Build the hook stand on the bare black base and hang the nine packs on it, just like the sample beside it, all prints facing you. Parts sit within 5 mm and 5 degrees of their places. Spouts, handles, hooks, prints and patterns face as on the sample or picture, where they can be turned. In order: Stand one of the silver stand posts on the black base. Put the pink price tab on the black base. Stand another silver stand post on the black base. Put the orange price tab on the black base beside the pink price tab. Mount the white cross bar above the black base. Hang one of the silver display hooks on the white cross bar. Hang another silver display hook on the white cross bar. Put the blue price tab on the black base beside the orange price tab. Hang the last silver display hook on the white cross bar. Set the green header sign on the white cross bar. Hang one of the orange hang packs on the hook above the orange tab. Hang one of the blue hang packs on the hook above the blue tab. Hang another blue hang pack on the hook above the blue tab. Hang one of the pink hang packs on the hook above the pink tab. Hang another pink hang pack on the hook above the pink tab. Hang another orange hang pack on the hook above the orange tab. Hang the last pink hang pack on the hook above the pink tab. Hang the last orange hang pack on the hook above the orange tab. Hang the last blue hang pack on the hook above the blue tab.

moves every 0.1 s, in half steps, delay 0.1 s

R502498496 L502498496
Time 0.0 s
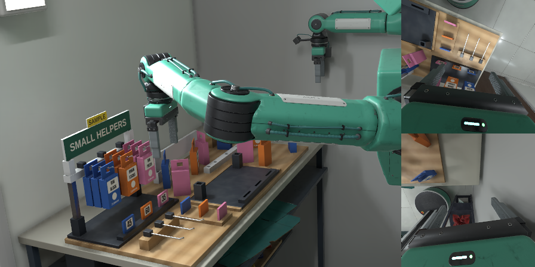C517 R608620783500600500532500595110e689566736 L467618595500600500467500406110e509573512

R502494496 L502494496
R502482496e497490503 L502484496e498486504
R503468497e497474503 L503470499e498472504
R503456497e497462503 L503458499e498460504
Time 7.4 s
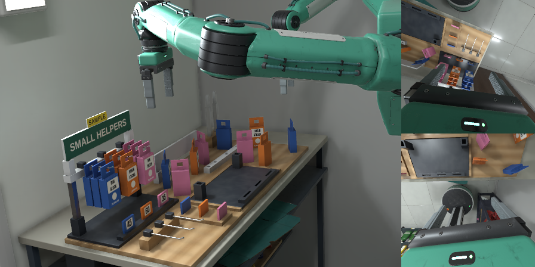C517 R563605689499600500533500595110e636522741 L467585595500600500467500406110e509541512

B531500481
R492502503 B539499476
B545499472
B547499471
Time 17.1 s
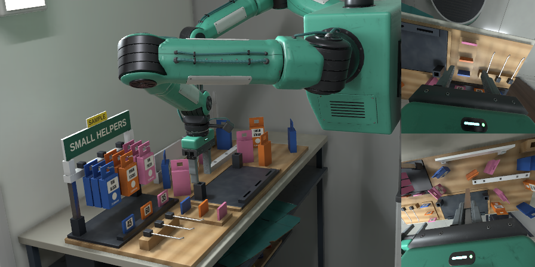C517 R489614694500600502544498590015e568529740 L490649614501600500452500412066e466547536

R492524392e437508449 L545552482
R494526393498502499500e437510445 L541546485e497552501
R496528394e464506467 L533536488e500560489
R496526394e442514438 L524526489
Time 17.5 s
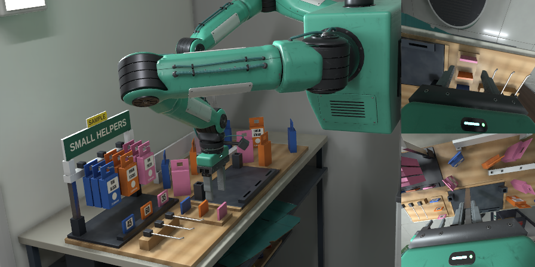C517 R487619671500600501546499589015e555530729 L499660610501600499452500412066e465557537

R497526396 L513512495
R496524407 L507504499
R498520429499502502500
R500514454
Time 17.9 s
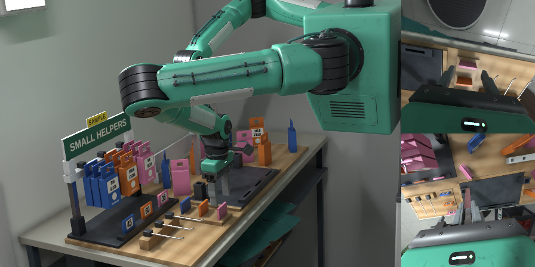C517 R486625650500600502546499589015e543533716 L501663609501600500452500412066e465563536

R503506477500500500500
hold
hold
hold
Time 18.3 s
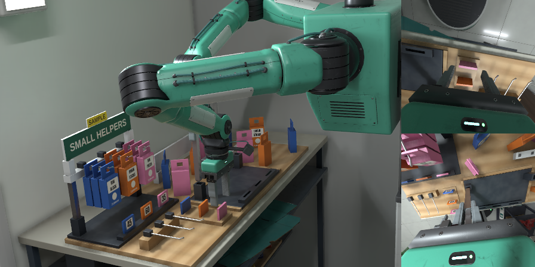C517 R486627645500600502546499589015e540534711 L501663609501600500452500412066e465563537

hold
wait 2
R505498504 L504496500
hold
hold
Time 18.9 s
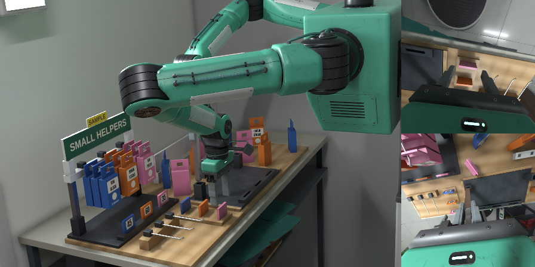C517 R486627646500600502546499589015e540534712 L501663609501600500452500412066e465563536

L504498502
hold
R504502502 L504508502
R504512502502500501500 L504530502
R504522502 L504544500
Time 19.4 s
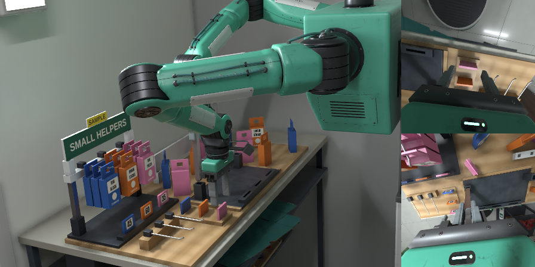C517 R486627646500600502546499589015e540535712 L501664609501600500452500412066e465563537

R504526502 L503544499
R504532502e492518494 L502532501
R504542500e489524491 L502516501
R504544500e490528493
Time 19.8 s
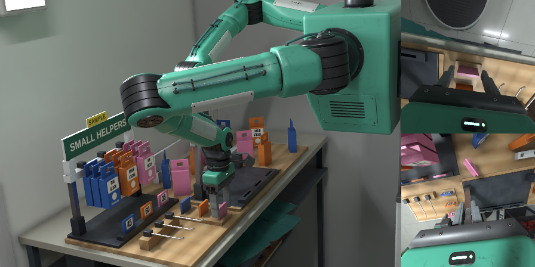C517 R486633646500600502546498589016e539538711 L502673609501600499452500412066e465569539

R504538502e490528493
R502528501
hold
R504502502 L504498502
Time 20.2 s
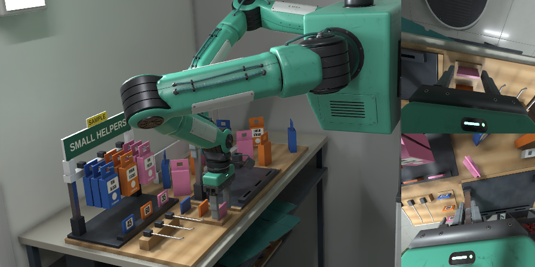C517 R486642646500600502546498589016e537542710 L502673609501600500452500412066e465569539

hold
R504500502
R502498501
hold
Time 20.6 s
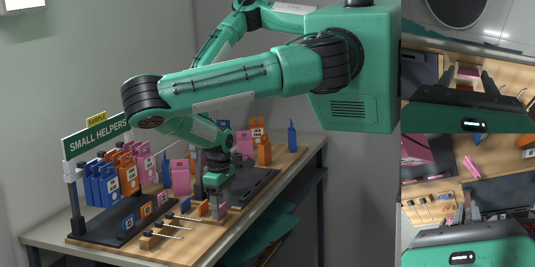C517 R486642646499600502546498589015e537542710 L502673609501600500452500412066e465570539

hold
hold
R504498502499500502521 L503498499500500500481
hold
hold
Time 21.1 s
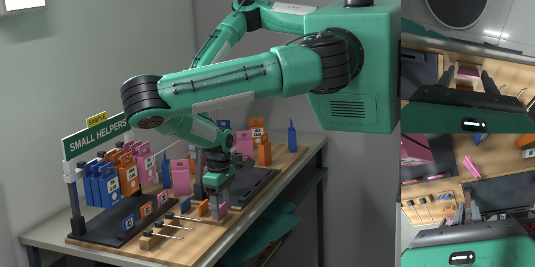C517 R486642646499600502546499589028e537542710 L502673609501600500452500412053e465569538

hold
R502494501 L504494502
R504478500 L504482502499500502497
R504460500 L503470503502504501500
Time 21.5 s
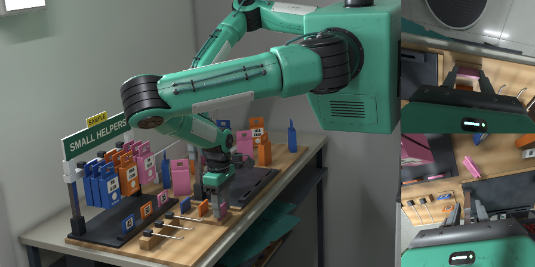C517 R486641646499600502546499589036e537542710 L502672609501600500452500412049e465569538

R504442502 L507466509502518501500
R504432502e510464502 L511468515500532500500
R505432504 L516474524498538499500
R505438509 L518480529499538502500
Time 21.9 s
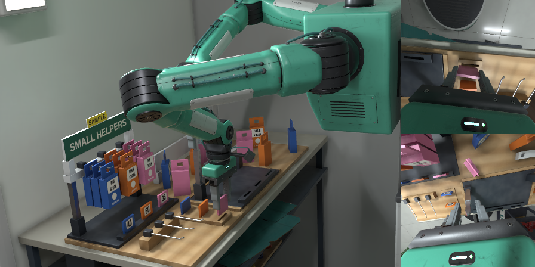C517 R486629646499600502546499589036e540534712 L503666611501600500439501421049e464564541

R507450518 L520486530499538502500e495482548
R512462529 L520490530500538500500
R516474548 L519490532500538500500
R522484566e535488545 L519490532500538500500
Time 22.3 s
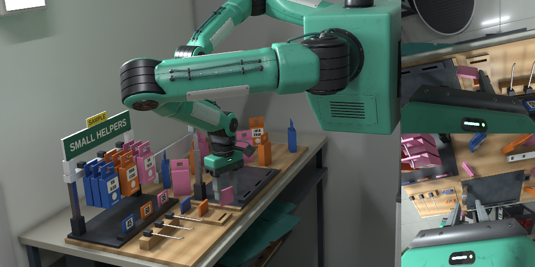C517 R487620650499600502546499589036e544530715 L506664617500600500421500439049e464562549

R526492576500498500500 L519492532500538500500
R525496578 L521494533500538500500
R524504580 L521494533500538500500
R522504581e545506548 L519494532500538500500
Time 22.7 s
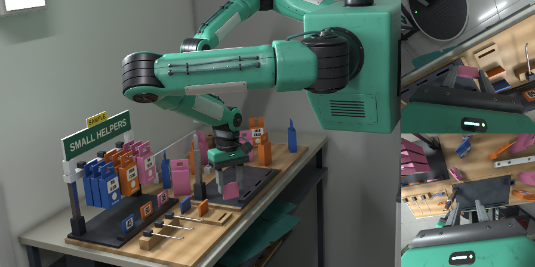C517 R492618667499600502546499589036e555529729 L510662625500600500406500467049e464559561

R522504581501498498500e545504543 L520496530500538500500
R517502581e544506540 L520496530500538500500
R515504581500498500500 L520496530500536500500
R513504582 L520496530500536500500e509490545
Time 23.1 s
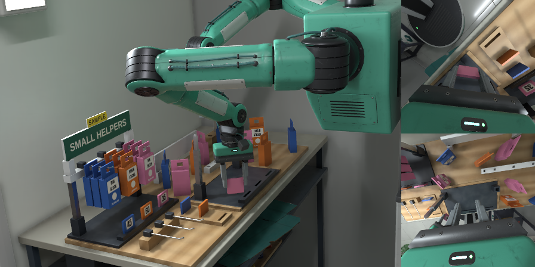C517 R496619685500600502545499589036e566530739 L514661632500600500400500495049e465558570

R510504583e540512533 L520496530500538500500e509488545
R508500584 L520494530502538501500
R504498582502498501500 L520494528502538501500
R505502580 L521498527500538500500
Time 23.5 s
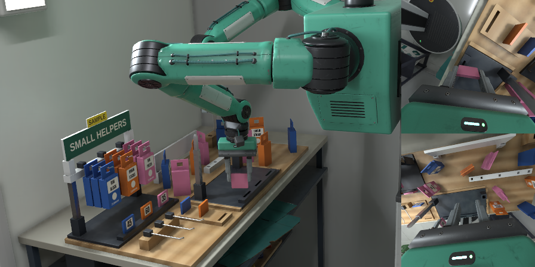C517 R497620701499600501544499590036e573531744 L517661638500600500402500520049e467556577

R502500581e527510518 L520498528500538500500
R499498582500498500500 L522498529500538500500
R498498582 L523498527500538500500
R500498581 L524500525502538501500
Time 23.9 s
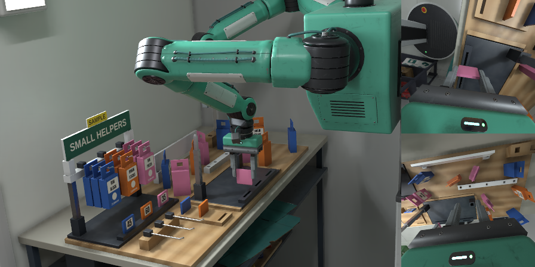C517 R497620719499600502543499590036e580534749 L522660644500600500412500547049e469556586

R500498581 L525502522502538501500e518498540
R501498579 L528504521500538500500
R505498580502498501500e510508507 L525504524500536500500
R505498580 L522504525500536500500
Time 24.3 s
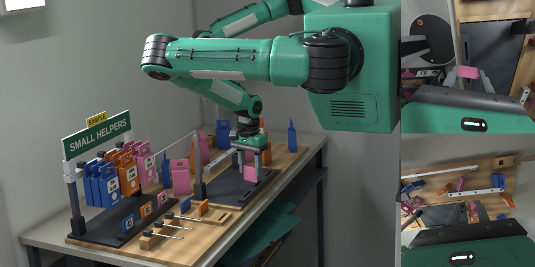C517 R497620739500600501542499591036e586538753 L528661651500600500431500573049e474555596

R505498580 L521502527500538500500
R507500579500498500500 L520502528500538500500
R508498582 L519502528502538501500
R511498581e497514503 L519502528502538501500
